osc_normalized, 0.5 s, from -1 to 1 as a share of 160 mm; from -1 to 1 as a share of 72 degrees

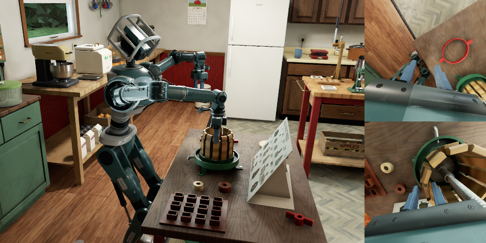R 527 -234 183, 1 1 -100, 0 100 1, 32. L 362 288 280, 1 0 -100, 73 -68 1, 46. Base. Camera 633 -1721 799, -17 93 -34, 98 19 2

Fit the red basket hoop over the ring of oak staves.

[-0.208, 0.120, 0.213, 0.002, -0.023, 0.007, 0.16, 0.462, -0.211, -0.401, 0.000, 0.003, -0.163, 0.15, 0.000, 0.000, 0.000]
